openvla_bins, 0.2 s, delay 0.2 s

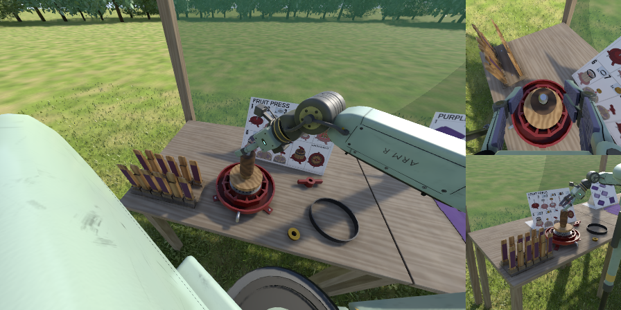R 49 -27 506, -47 22 86, 70 -50 51, 73. Base. Camera 1351, 0 -72 -69

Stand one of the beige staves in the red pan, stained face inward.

102 120 130 114 129 105 156 128 128 128
